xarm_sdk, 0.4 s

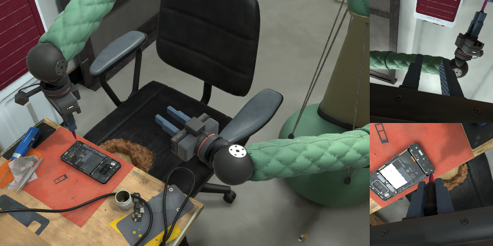R 938 -629 92, 0 0 -100, -32 -95 0, 15. L 843 -376 179, -20 -98 0, 98 -20 0, 28. Camera 1323 -9 817, -56 -37 -74, -54 84 -1
right.set_servo_cartesian([938.0, -629.4, 91.5, -179.9, 0.1, -18.4])
right.set_gripper_position(115)
left.set_servo_cartesian([842.6, -376.0, 179.1, -39.7, 89.9, -141.3])
left.set_gripper_position(217)

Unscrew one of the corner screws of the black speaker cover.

right.set_servo_cartesian([936.8, -630.5, 93.9, -179.9, 0.3, -66.8])
right.set_gripper_position(0)
left.set_servo_cartesian([842.2, -375.7, 179.6, -9.6, 89.9, -111.1])
